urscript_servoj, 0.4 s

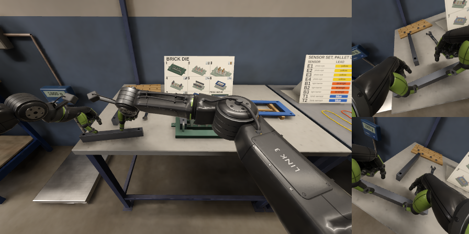R joints 96 -11 -92 66 65 -61 84, 525 239 69, -5 34 -94, 99 14 0, 25, tips 15 19 124, 15 74 125, 6 44 74, -10 40 66, -21 39 60. L joints 123 77 -123 106 87 -48 46, 508 347 69, 5 -33 -94, -99 -14 0, 24, tips 15 -20 124, 15 -74 125, 6 -43 74, -10 -40 66, -21 -39 60. Torso joints 310. Base. Camera 108 4 441, 78 0 -62, 0 -100 0
servoj([1.6783, -0.1910, -1.6117, 1.1533, 1.1389, -1.0639, 1.4679]) # right
rq_move(188) # right
set_thumb([0.015, 0.019, 0.124]) # right
set_index([0.015, 0.074, 0.125]) # right
set_middle([0.006, 0.044, 0.074]) # right
set_ring([-0.010, 0.040, 0.066]) # right
set_little([-0.021, 0.039, 0.060]) # right
servoj([2.1521, 1.3356, -2.1420, 1.8503, 1.5115, -0.8292, 0.8075]) # left
rq_move(191) # left
set_thumb([0.015, -0.020, 0.124]) # left
set_index([0.015, -0.074, 0.125]) # left
set_middle([0.006, -0.043, 0.074]) # left
set_ring([-0.010, -0.040, 0.066]) # left
set_little([-0.021, -0.039, 0.060]) # left
set_torso([0.310])
set_base([0.000, 0.000, 0.0000])

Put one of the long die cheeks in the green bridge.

servoj([1.6737, -0.1814, -1.6178, 1.1848, 1.1255, -1.0679, 1.4923]) # right
set_thumb([0.015, 0.018, 0.124]) # right
set_index([0.015, 0.075, 0.125]) # right
set_middle([0.006, 0.044, 0.075]) # right
set_ring([-0.010, 0.040, 0.067]) # right
servoj([2.1473, 1.3486, -2.1449, 1.8684, 1.4946, -0.8252, 0.8187]) # left
rq_move(190) # left
set_thumb([0.015, -0.020, 0.125]) # left
set_middle([0.006, -0.043, 0.075]) # left
set_ring([-0.010, -0.040, 0.067]) # left
set_base([0.000, 0.000, 0.0001])
